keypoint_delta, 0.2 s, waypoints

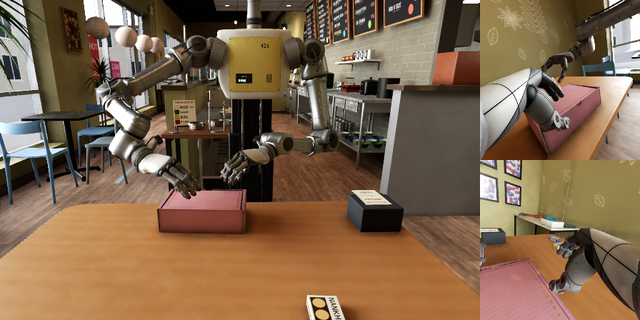R -142 307 767, 62 79 -3, 49 -42 -76, 61, tips 12 13 134, 25 90 136, 7 90 135, -11 92 131. L -36 336 941, -62 77 -15, 42 49 76, 46, tips 13 -19 134, 24 -81 135, 7 -81 135, -11 -82 131. Base. Camera 1193, 0 28 96, 100 0 0

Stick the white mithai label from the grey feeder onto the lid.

R470494521498501504503497497t500498500i500501500m500500500r500500500 L593504542502496440526487448t500499500i501500500m499500500r500500500 B500500500
